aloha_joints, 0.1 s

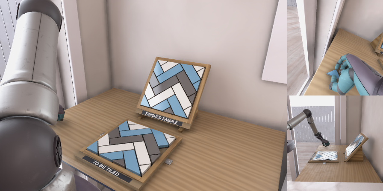R joints -37 60 22 84 88 -41 -40, 502 449 5, 6 27 -96, 97 -23 0, 11, tips 17 28 106, 18 64 108, 7 44 72, -10 40 64, -21 39 57. Torso joints 734. Base. Camera -101 -276 501, 83 38 -40, 42 -91 0
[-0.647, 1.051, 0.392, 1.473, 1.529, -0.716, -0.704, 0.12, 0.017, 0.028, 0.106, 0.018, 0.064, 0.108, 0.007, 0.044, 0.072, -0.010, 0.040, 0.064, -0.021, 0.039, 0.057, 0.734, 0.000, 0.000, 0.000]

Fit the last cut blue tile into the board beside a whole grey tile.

[-0.639, 1.029, 0.401, 1.483, 1.545, -0.721, -0.723, 0.00, 0.017, 0.030, 0.105, 0.019, 0.059, 0.106, 0.007, 0.044, 0.069, -0.010, 0.040, 0.061, -0.020, 0.040, 0.055, 0.734, 0.000, 0.000, 0.000]
